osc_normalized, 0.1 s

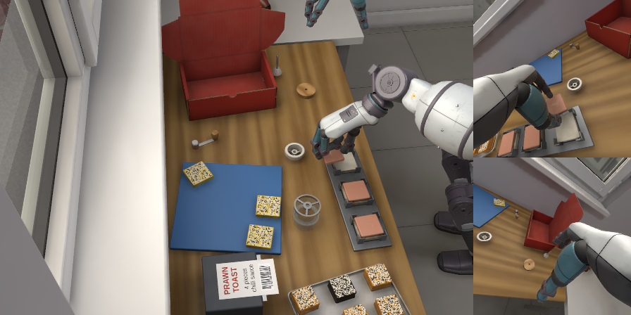R 685 106 250, 0 0 -100, 100 0 0, 119, tips 21 -14 152, 30 130 154, 6 130 155. L 668 420 79, 4 2 -100, -90 -43 -4, 31, tips 22 -22 153, 22 -92 154, 9 -54 85. Base. Camera 767 1375 1182, 10 -63 -77, -99 -14 -1

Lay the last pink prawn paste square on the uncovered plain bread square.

[0.000, 0.000, 0.000, 0.000, 0.000, 0.000, -1.00, 0.000, 0.000, 0.000, 0.000, 0.000, 0.000, 0.000, 0.000, 0.000, -0.060, -0.027, -0.024, 0.001, -0.003, -0.051, 0.74, 0.000, 0.000, 0.000, 0.000, 0.000, 0.000, 0.000, 0.000, 0.000, 0.000, 0.000, 0.000]
